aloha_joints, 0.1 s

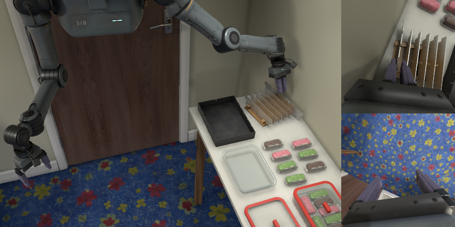R joints 2 -5 11 98 20 -97 102, 441 -296 150, 7 11 -99, 73 -68 -2, 94. L joints 13 43 132 40 37 -69 42, 20 808 91, 41 16 -90, 38 -93 0, 16. Torso joints 628. Base. Camera 1463 115 1429, -71 7 -70, 11 99 -1
[0.221, 0.753, 2.305, 0.697, 0.649, -1.211, 0.731, 0.17, 0.028, -0.082, 0.189, 1.717, 0.349, -1.685, 1.788, 1.00, 0.628, 0.000, 0.000, 0.000]

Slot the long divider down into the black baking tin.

[0.218, 0.758, 2.325, 0.672, 0.631, -1.183, 0.746, 0.17, 0.028, -0.081, 0.188, 1.717, 0.349, -1.685, 1.788, 1.00, 0.628, 0.000, 0.000, 0.000]
